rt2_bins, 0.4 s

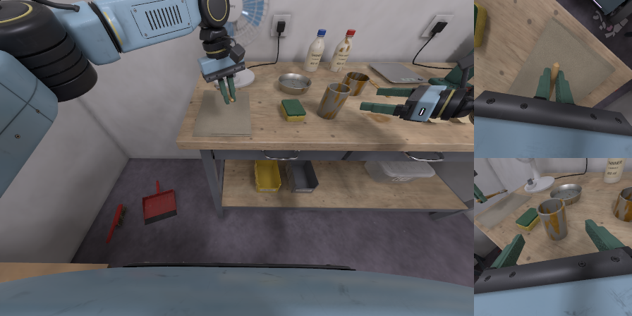R 524 -392 107, 71 63 -32, 66 -75 0, 110. L 547 29 91, -3 -18 -98, -39 91 -16, 11. Camera 97 1 353, 63 1 -78, 1 -100 0

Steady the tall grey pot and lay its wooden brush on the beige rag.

0 126 126 129 128 128 128 1 126 134 83 163 114 97 255
